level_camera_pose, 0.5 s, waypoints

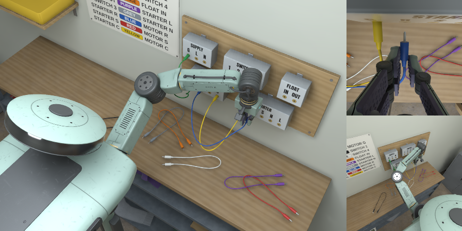R 261 1153 929, 9 99 14, 83 0 -55, 11. Base. Camera 1410, -1 77 64, 100 1 0
R565788482509599514583500445011 B500500500

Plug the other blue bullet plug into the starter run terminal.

R566788484510598515583500445000
